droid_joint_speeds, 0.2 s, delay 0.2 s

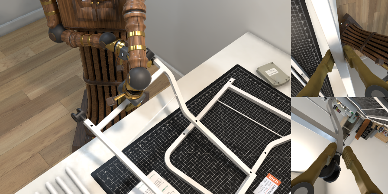R joints 10 -3 121 104 2 24 167, 349 236 978, 50 86 -5, -83 47 -31, 14. L joints 110 -11 -16 56 36 -75 129, 557 156 964, -26 -26 -93, -55 -75 36, 17. Torso joints 454. Camera 1299 251 1878, -65 -2 -76, -5 100 1

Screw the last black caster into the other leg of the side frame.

[0.54, 0.35, -0.20, -0.03, 0.65, -0.01, -0.85, 0.82, 0.00, -0.01, 0.00, 0.00, 0.00, 0.00, 0.00, 1.00, 0.002]
